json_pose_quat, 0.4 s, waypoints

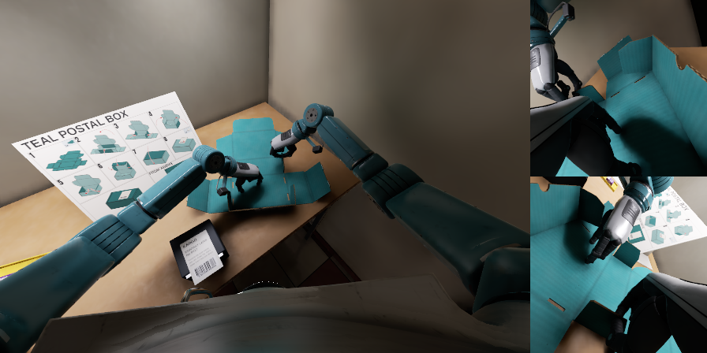R 584 -118 899, 15 -7 -99, 16 99 -5, 0, tips 17 37 107, 19 51 108, 7 44 64. L 486 12 857, 1 0 -100, -38 92 -1, 34, tips 16 -13 124, 15 -80 125, 6 -44 74. Base. Head -6 54. Camera 119 -7 1415, 59 -6 -81, -10 -99 0
{"right": {"position": [0.584, -0.118, 0.899], "rotation": [0.077, 0.077, 0.994, -0.031], "gripper": 0.000, "thumb": [0.017, 0.037, 0.107], "index": [0.019, 0.051, 0.108], "middle": [0.007, 0.044, 0.064]}, "left": {"position": [0.486, 0.012, 0.857], "rotation": [0.003, -0.194, 0.981, -0.002], "gripper": 0.034, "thumb": [0.016, -0.013, 0.124], "index": [0.015, -0.080, 0.125], "middle": [0.006, -0.044, 0.074]}, "base": [0.000, 0.000, 0.000], "head": [-0.101, 0.941]}

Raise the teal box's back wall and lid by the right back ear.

{"right": {"position": [0.548, -0.114, 0.905], "rotation": [0.056, 0.123, 0.990, -0.033], "thumb": [0.021, 0.056, 0.093], "index": [0.024, 0.032, 0.092], "middle": [0.007, 0.045, 0.063]}, "left": {"position": [0.483, 0.015, 0.837], "rotation": [0.000, -0.195, 0.981, 0.001], "gripper": 0.031, "thumb": [0.016, -0.016, 0.125], "index": [0.015, -0.083, 0.126]}, "base": [0.000, 0.000, 0.001]}
